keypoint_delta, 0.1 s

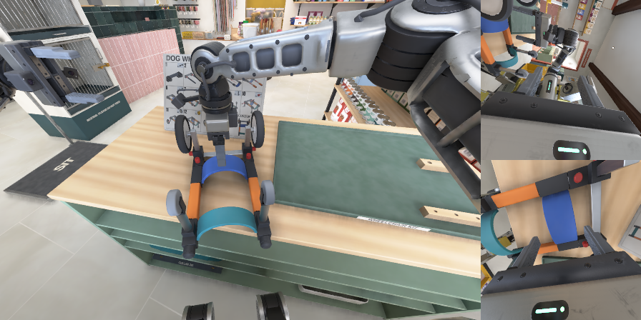R -52 287 345, 0 100 0, -10 0 99, 86. L -306 105 343, 98 0 -19, 0 -100 0, 68. Base. Head -7 43. Camera 406, 0 69 73, 100 0 0

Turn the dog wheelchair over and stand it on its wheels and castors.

R500506501 L500500500 B500500500
